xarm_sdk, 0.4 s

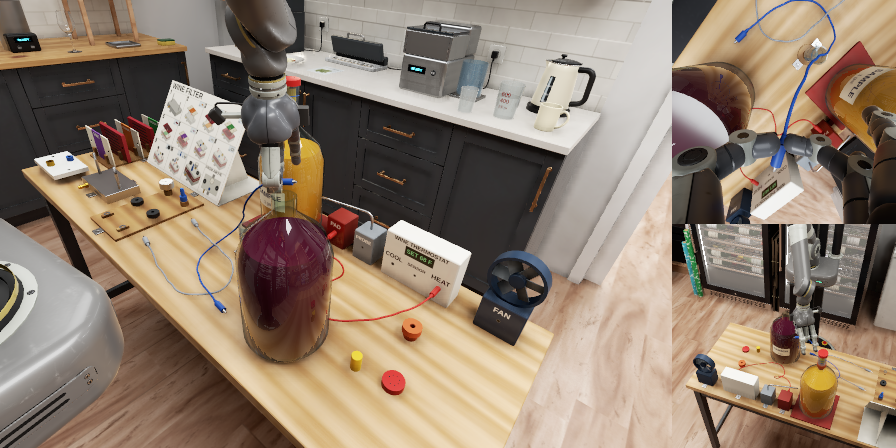R 556 58 266, 12 2 -99, 83 55 11, 3, tips 0 -16 158, 30 95 176, 0 10 160, -30 95 176. Base. Camera 53 -359 610, 72 40 -56, 52 -85 6
arm.set_servo_cartesian([556.0, 58.5, 265.5, 173.8, 2.6, 123.1])
arm.set_gripper_position(16)
arm.move_thumb(0.0, -16.2, 157.6)
arm.move_index(30.3, 94.9, 176.2)
arm.move_middle(0.0, 9.9, 160.4)
arm.move_ring(-30.3, 94.9, 175.9)
base.move(0.0, 0.0, 0.0)

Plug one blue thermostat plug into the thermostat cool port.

arm.set_servo_cartesian([604.2, -19.2, 238.3, 173.8, 1.6, 150.5])
arm.set_gripper_position(0)
arm.move_thumb(0.0, -8.6, 153.5)
arm.move_middle(0.0, -2.2, 153.2)
arm.move_ring(-30.3, 95.8, 175.8)
